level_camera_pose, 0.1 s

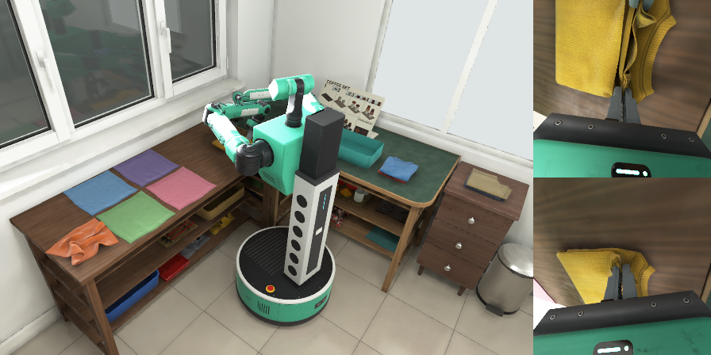R -146 1165 2025, -14 91 -39, 58 40 71, 3. L -48 1167 1946, -36 91 -22, 57 40 72, 3. Base. Camera 1963, 3 60 80, 100 -5 0
R463791756486591461558540571003 L488792737464591478557540572003 B500500500

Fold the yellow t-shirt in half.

R463792756485590460558541571001 L488792736463590478557541572000
